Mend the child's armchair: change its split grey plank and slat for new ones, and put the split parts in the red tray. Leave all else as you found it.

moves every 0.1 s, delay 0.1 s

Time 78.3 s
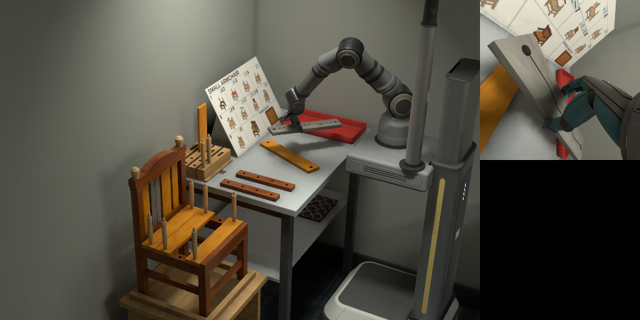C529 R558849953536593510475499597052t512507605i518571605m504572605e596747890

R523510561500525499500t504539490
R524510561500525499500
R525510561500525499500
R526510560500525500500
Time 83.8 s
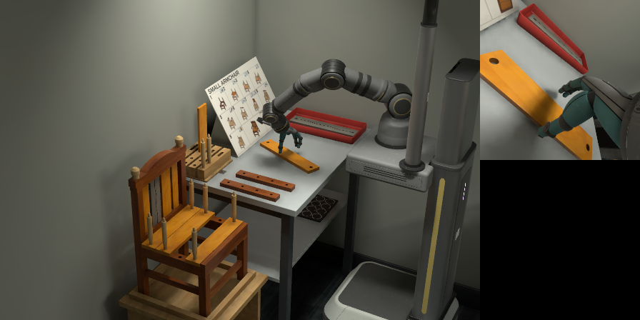C529 R548866938500600500579500561075t513496604i518583605m504583606e582768891

R500516501
R500512501
hold
hold
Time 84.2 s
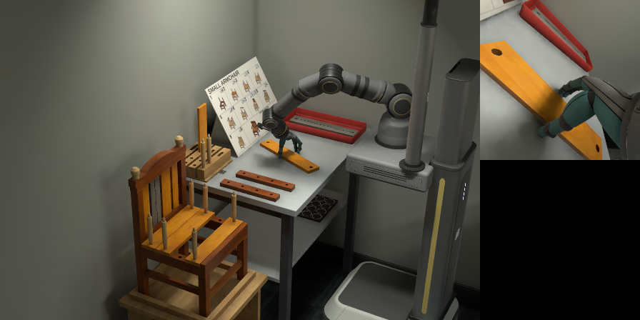C529 R548871938500600500579500561075t513496604i518583605m504583606e581772892

hold
Rt500503500i500498500m500498500
Rt500506500i500496500m500496500
Ri500496500m500496500
Rt500505500i500496500m500496500
Rt500505500i500496500m500496500
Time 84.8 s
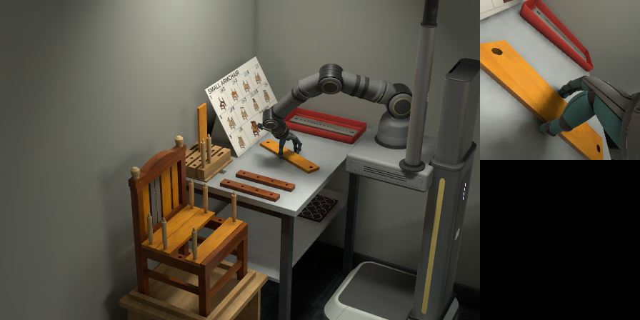C529 R548871938500600500579500561065t513501604i518579606m504579606e581772892

Rt500505500i500496500m500495500
Rt500505500i500496500m500495500
Rt499500500i500496500m500495500
Rt500499500i500496500m500495500
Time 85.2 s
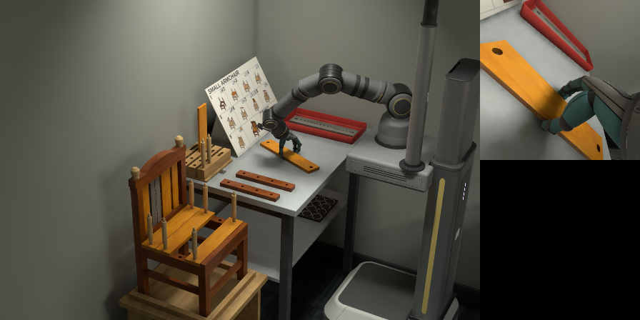C529 R548871938500600500579500561056t513505604i518574605m504574606e581772892

Rt500504500i500499500m500499499
Rt501515499i500494500m500498499
Rt501523498i500490500m500496499
Rt501524497i500487499m500493499
R501499500t501523497i500485499m500491499
R501498500
R501490500
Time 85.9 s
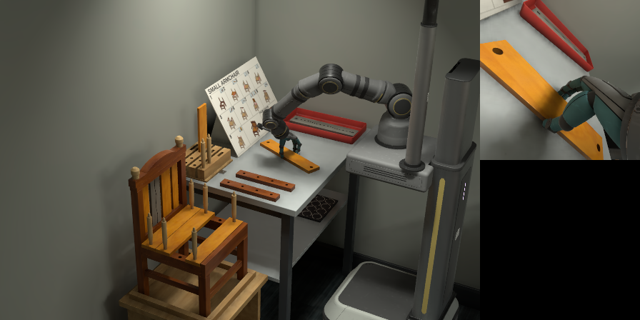C529 R548871938500600500579500561053t513508604i518573605m504573605e581772892

R501482500
R501476501
R500476501
R500483501
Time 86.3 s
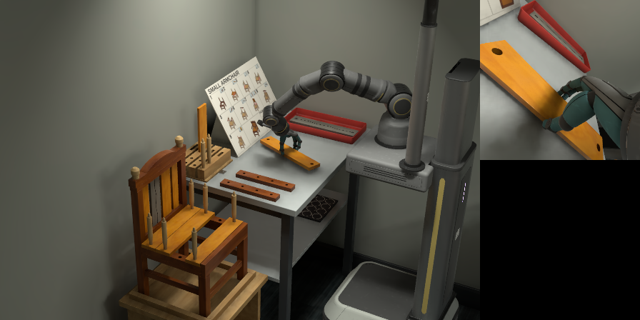C529 R548867938500600500579500561053t513507605i518572606m504573605e582769891

R500491500
hold
hold
R503493504500493500500
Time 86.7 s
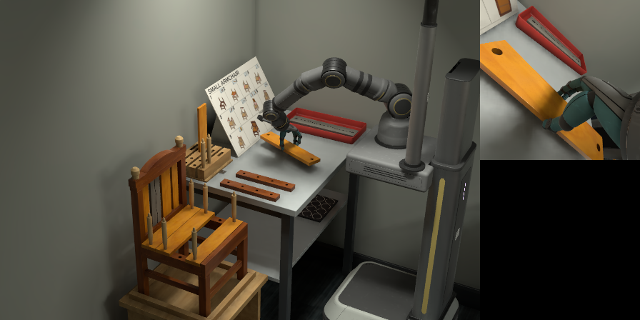C529 R548862938500600500579500561053t513507605i518572606m504573605e583766891

R506487508500485500500
R509481511500478500500
R511479512500475500500
R512478513500474500500
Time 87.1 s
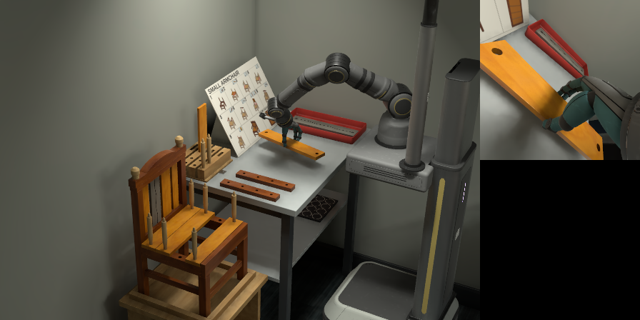C529 R550858940500600500567500574053t513507605i518572606m504573605e585761890

R512477513500474500500
R512477514500474500500
R511477514500474500500
R512478514500474499500
